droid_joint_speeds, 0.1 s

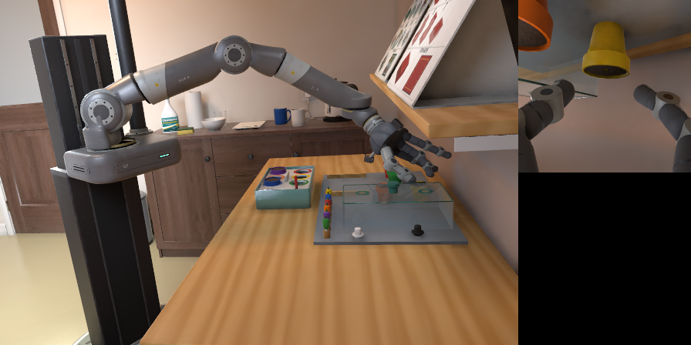R joints -48 67 2 56 -81 58 -5, 739 506 87, 75 -15 -64, 18 98 -3, 62, tips 0 -44 176, 30 125 157, 0 41 178, -30 125 157. Torso joints 703. Base. Camera 1184 -564 422, -67 69 -26, 73 68 -9

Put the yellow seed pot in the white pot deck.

[-0.01, 0.08, -0.03, 0.00, -0.02, -0.05, 0.11, 0.59, 0.000, 0.000, 0.000, 0.000, 0.000, 0.000, 0.000, 0.000, 0.000, 0.000, 0.000, 0.000, 0.000, 0.000, 0.000, 0.00]
